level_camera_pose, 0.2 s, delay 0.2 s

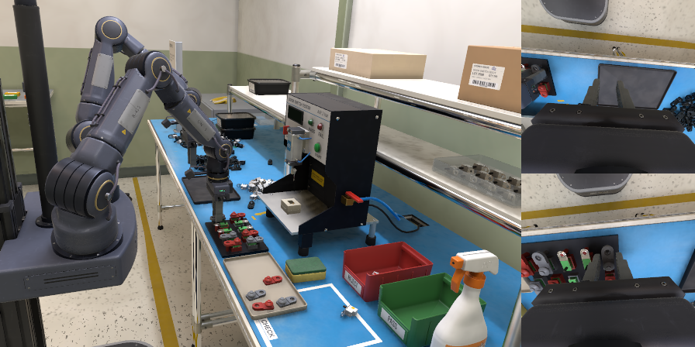R -111 580 1207, 0 100 0, -34 0 94, 28. L -220 469 1396, 0 100 0, -34 0 94, 30. Base. Camera 622, 2 34 94, 100 -5 0
R472645552500600500466500594028 L445617599500600500466500594030 B500500500

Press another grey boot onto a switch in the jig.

R473640549500600500466500594028
